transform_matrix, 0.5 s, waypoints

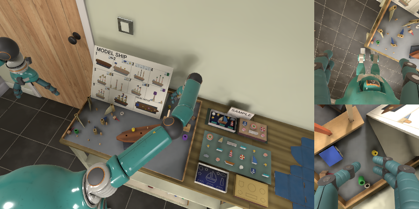R 538 -602 898, 8 20 -98, 75 63 19, 23, tips 0 -21 145, 12 20 146, -12 20 146. L 438 45 1148, 0 0 -100, 0 -100 0, 126, tips 0 75 145, 12 -74 147, -12 -74 147. Base. Camera -85 -364 1839, 55 -11 -83, -7 -99 8
right matrix: -0.653 0.754 0.075 0.538 0.751 0.630 0.200 -0.602 0.103 0.187 -0.977 0.898; gripper: 0.023; thumb: 0.000 -0.021 0.145; index: 0.012 0.020 0.146; middle: -0.012 0.020 0.146
left matrix: 1.000 0.002 0.001 0.438 0.002 -1.000 -0.002 0.045 0.001 0.002 -1.000 1.148; gripper: 0.126; thumb: 0.000 0.075 0.145; index: 0.012 -0.074 0.147; middle: -0.012 -0.074 0.147
base: 0.000 0.000 0.000

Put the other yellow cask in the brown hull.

right matrix: -0.652 0.754 0.081 0.560 0.750 0.627 0.210 -0.572 0.107 0.197 -0.974 0.853; thumb: 0.000 -0.020 0.145
